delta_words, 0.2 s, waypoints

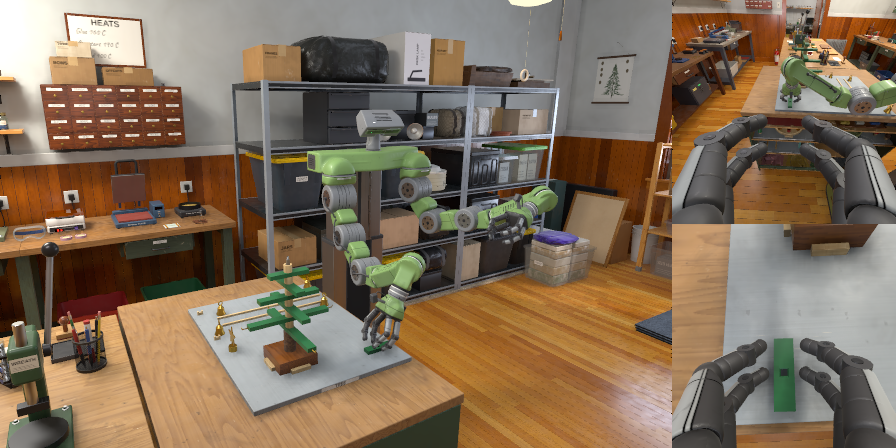R 119 703 1269, -44 87 -24, -49 0 87, 36, tips 18 -26 147, 18 26 147, -18 26 147, -18 -26 147. L 547 429 1491, -78 39 -49, -53 0 85, 38, tips 18 27 147, 18 -27 147, -18 -27 147, -18 27 147. Base. Camera 749, 0 25 97, 100 0 0

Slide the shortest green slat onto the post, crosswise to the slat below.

R down 8 near 1 tipaway 0 close 4t500503500i500497500m500498500r500503500 L left 1 tipaway 0 open 1t500500500i500500500m500500500r500500500 B500500500
